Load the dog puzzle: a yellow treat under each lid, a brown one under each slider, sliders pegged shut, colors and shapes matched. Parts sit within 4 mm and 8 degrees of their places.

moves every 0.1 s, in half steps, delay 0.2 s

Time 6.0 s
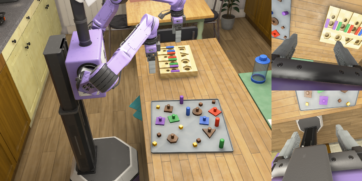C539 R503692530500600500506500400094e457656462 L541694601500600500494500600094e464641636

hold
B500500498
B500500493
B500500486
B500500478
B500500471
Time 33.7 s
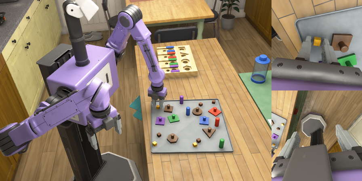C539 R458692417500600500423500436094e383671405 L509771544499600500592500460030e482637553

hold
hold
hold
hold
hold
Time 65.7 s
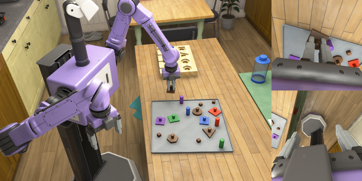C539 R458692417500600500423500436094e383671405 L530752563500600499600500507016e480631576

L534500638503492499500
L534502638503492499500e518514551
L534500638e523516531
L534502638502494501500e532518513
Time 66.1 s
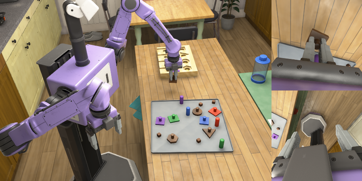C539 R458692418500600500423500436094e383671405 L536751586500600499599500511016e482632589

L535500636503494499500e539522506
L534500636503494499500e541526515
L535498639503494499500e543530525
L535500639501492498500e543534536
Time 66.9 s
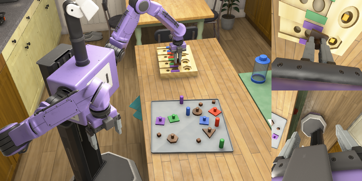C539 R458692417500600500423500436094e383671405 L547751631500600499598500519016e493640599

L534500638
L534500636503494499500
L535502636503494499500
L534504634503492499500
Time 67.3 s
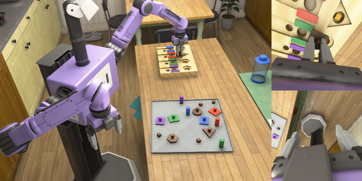C539 R458692417500600500423500436094e383671405 L553751654499600499597501522016e498649612

L532506628501492498500
L528512613
L524516594501496498500
L513522562503496499500
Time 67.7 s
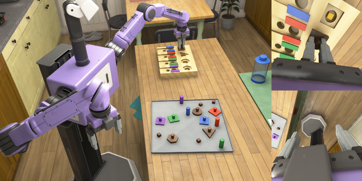C539 R458692417500600500423500436094e383671405 L558752676499600499597501526016e501664624

L506522534
L501516512
hold
hold
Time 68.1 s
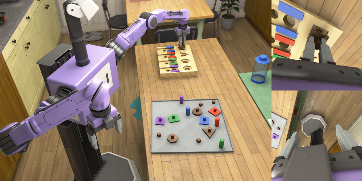C539 R458692418500600500423500436094e383671405 L561755688500600500596501528016e503680631

hold
L500512500
L500522500
L500526500
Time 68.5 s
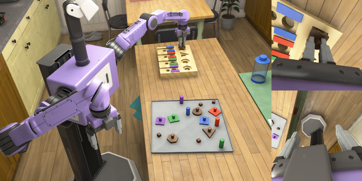C539 R458692418500600500423500436094e383671405 L561756688500600500596500528016e503680631

L502522501
L502518501
L500516500
L498512499
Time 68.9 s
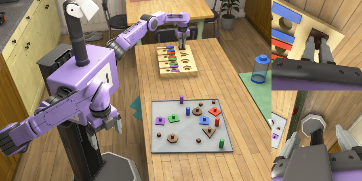C539 R458692418500600500423500436094e383671405 L561761688500600500596500528016e503683632

hold
L500504500
hold
hold
hold
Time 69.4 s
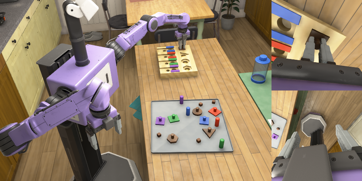C539 R458692417500600500423500436094e383671405 L561762688500600500596500528016e504684632

L500504500500500500513
hold
hold
hold
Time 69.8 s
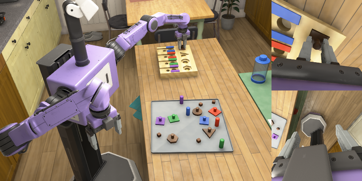C539 R458692417500600500423500436094e383671405 L561762688500600500596500528029e504684632

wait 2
L500474500
L502452496
L505438467
L503442433e501408461
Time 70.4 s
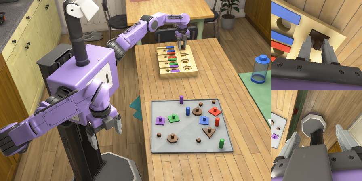C539 R458692418500600500423500436094e383671405 L561762688500600500596500528029e503683632

L505456398e501392438
L503472377e501396428
L505488365e501410423
L505496360e501424423
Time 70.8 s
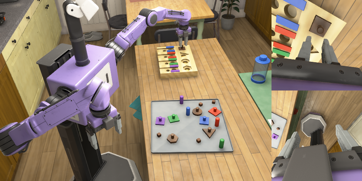C539 R458692418500600500423500436094e383671405 L562753679500600500596500528029e503670626

L506500359e501436423
L507500357e501446423
L507500355e501454425
L507500355e501460425
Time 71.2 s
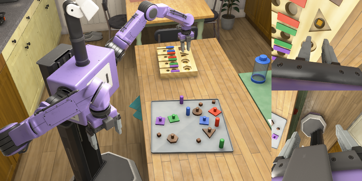C539 R458692418500600500423500436094e383671405 L563751657500600501596500528029e503656613

L507502357e499466424
L507502357e499472424
L506502359e499478424
L507500359e498482426
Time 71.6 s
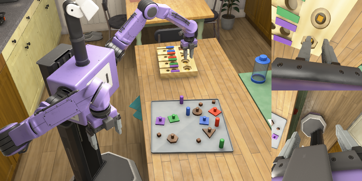C539 R458692417500600500423500436094e383671405 L564751633500600501596500528029e503648600

L507500359e496486425
L508500358e496490425
L508500358e496494425
L508500358e495498427
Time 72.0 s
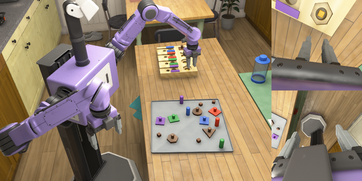C539 R458692417500600500423500436094e383671405 L566751609500600501596500528029e503645587

L507502359e495502427
L507500359e494506429
L507500359e494508429
L507500359e493512430
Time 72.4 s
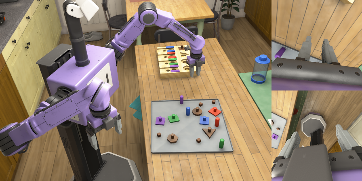C539 R458692417500600500423500436094e383671405 L567751585500600501596500528029e502644574

L506500359e493516432
L507502359e494522433
L506500359e495526436
L508500358e497530437
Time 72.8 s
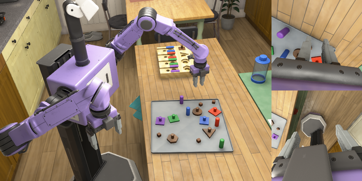C539 R458692417500600500423500436094e383671405 L568751561500600501596500528029e501646561

L508500358e498534439
L507500359e499540442
L507502359e502546445
L506502359
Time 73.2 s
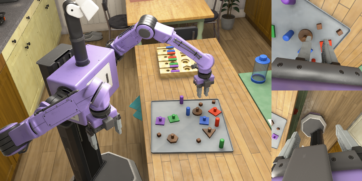C539 R458692417500600500423500436094e383671405 L570751537500600501596500528029e500651550

L507502357e515554460
L507502359
L507502370
L507504384e525574476
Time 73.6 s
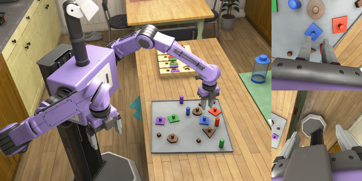C539 R458692417500600500423500436094e383671405 L571751513500600501596500528029e501659541

L506504410
L504504436
L503504466
L501502485
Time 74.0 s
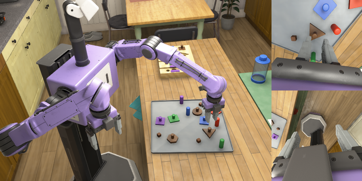C539 R458692417500600500423500436094e383671405 L572752493499600501596500528029e505672537

hold
hold
hold
L496524513
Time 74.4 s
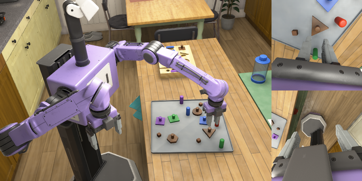C539 R458692417500600500423500436094e383671405 L572753488500600500596500528029e506676535

L492550527
L492576527
L496586518
L498576508
L501554503
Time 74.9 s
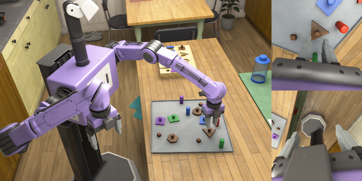C539 R458692417500600500423500436094e383671405 L571759491500600500596500528029e506675536

L500528500
hold
hold
L500500500498500499471
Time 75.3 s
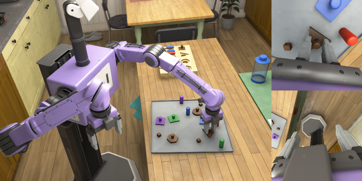C539 R458692417500600500423500436094e383671405 L571770492500600500596500528029e508680535

hold
hold
hold
hold
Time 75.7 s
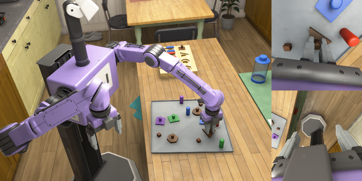C539 R458692417500600500423500436094e383671405 L571770492500600500596500528016e508680535

hold
L500476500500502500500
L500450504
L498420517500506500500
L497410539502506501500
L494422573502508501500
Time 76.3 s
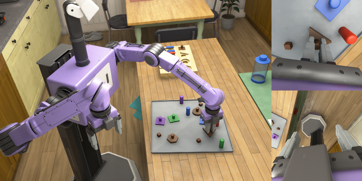C539 R458692417500600500423500436094e383671405 L571767492500600499596500528016e507678535

L494446606502508501500
L492470627500508500500
L492484638500508500500e486428557
L491492640500508500500
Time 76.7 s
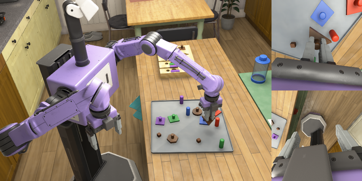C539 R458692417500600500423500436094e383671405 L571754502501600500597500524016e505664541

L490496642502508501500
L492498642502508501500
L493500641501508503500
L493500641501508503500
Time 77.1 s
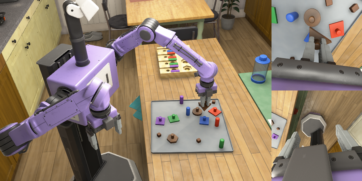C539 R458692417500600500423500436094e383671405 L570752525501600499598499519016e502653551

L493500641502508501500
L491500640500508500500e498476570
L491500640500508500500
L491500640500508500500
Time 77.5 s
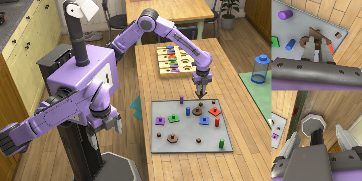C539 R458692418500600500423500436094e383671405 L568752549500600500599500514016e503647564

L491500640502508501500
L491502640502508501500
L493500641502508501500
L493500641
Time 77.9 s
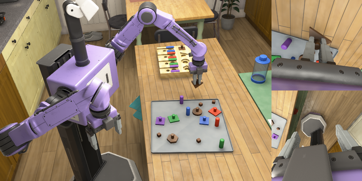C539 R458692417500600500423500436094e383671405 L567752573500600499600500509016e502644577

L493500641501506498500
L493500641501508498500
L493500641501508498500
L493500641502508501500
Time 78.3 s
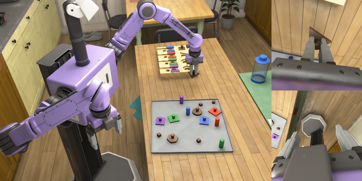C539 R458692417500600500423500436094e383671405 L566752596500600499600500505016e501644591

L491500640502508501500
L493500641502508501500e493526565
L493500641500508500500e494530564
L493502641500508500500e500534555
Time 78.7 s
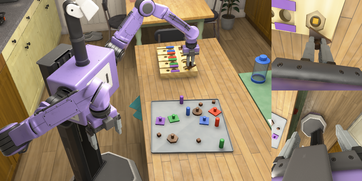C539 R458692418500600500423500436094e383671405 L564752620500600499600500501016e499646604

L491502640502508501500e505538549
L492504636503508499500e506544547
L492506632503508499500e511548541
L494510615e512550539
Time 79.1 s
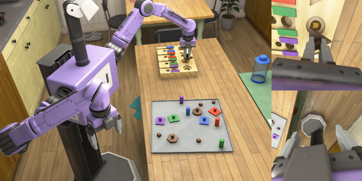C539 R458692418500600500423500436094e383671405 L563752644500600499600500496016e499652615

L494516595501504498500e510548536
L497522561
L499524530500502500500
L500518509
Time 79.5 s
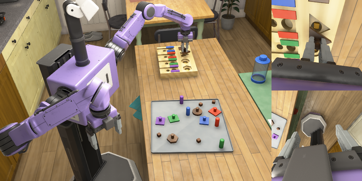C539 R458692418500600500423500436094e383671405 L562754664500600500600500492016e500660622

hold
hold
hold
hold
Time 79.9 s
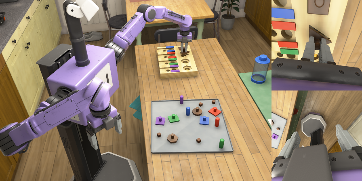C539 R458692418500600500423500436094e383671405 L562757668500600500600500491016e501664624

L498508499
L496518498
L496522498
L498522499
L500520500
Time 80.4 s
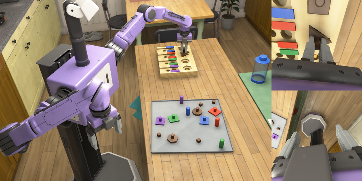C539 R458692417500600500423500436094e383671405 L562758668500600500600500491016e501664624

L500518500
hold
hold
hold
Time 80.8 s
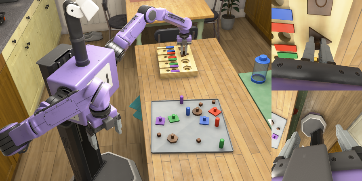C539 R458692418500600500423500436094e383671405 L561762668500600499600500491016e502666625

L500502500500500500513
hold
hold
hold
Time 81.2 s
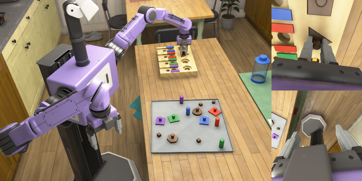C539 R458692417500600500423500436094e383671405 L561762668500600500600500491029e502666625

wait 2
L500476500
L498452495
L500438467
L499442433
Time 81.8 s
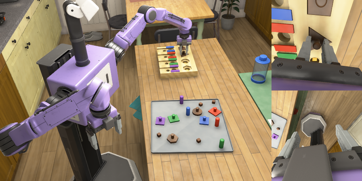C539 R458692418500600500423500436094e383671405 L562761668500600500600500491029e502666625

L500458398
L500476376
L499490364
L500496360
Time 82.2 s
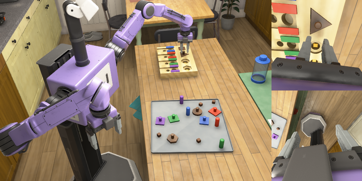C539 R458692418500600500423500436094e383671405 L561752656500600500600500491029e500657619

L499498358
L499498358
L499500358e502468421
L499500358e502472421
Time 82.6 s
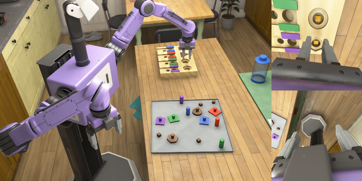C539 R458692418500600500423500436094e383671405 L562751633500600500600500491029e499648607

L499502358
L501500359
L499500358
L501500359
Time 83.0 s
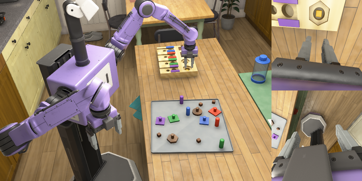C539 R458692417500600500423500436094e383671405 L562751609500600500600500491029e499643594

L499500358
L499502358
L501500359e496502420
L501500359
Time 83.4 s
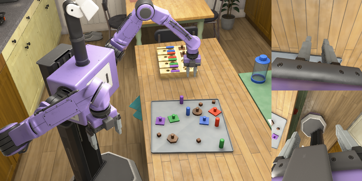C539 R458692417500600500423500436094e383671405 L562751585500600500600500491029e499641582

L501500359
L499500358
L499502358
L500502360
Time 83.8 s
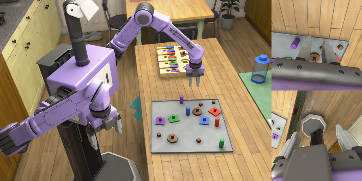C539 R458692417500600500423500436094e383671405 L562751561500600500600500491029e498642568

L500502369
L501504383
L500504407
L501504434e496520462
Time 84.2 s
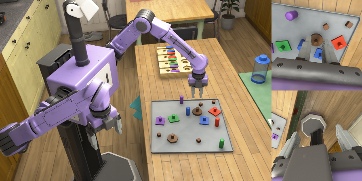C539 R458692417500600500423500436094e383671405 L562751538500600500600500491029e498645557

L499504464e496512476
Le497506488
L500500496
hold
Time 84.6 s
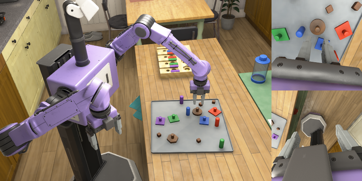C539 R458692417500600500423500436094e383671405 L562752527500600500600500491029e497649550

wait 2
L501526516
L501552529
L501578529
L503588517
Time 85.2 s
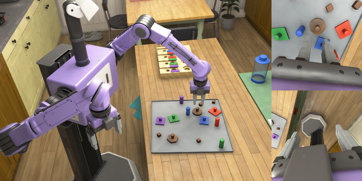C539 R458692417500600500423500436094e383671405 L562753527500600500600500491029e498649550

L501576507
L500552500501500498500
L500526500
hold
